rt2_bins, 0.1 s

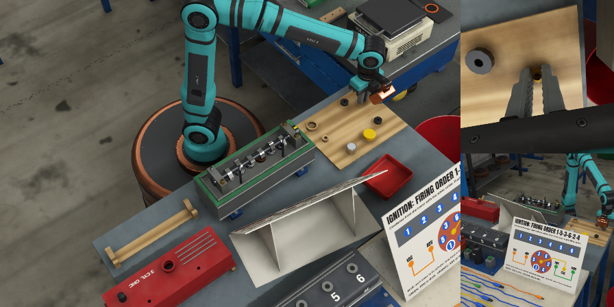R 508 400 24, 0 0 -100, 4 100 -1, 12. Camera 1324 -681 1553, -49 31 -81, 61 79 -7

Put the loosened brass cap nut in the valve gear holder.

0 128 128 128 128 128 128 255
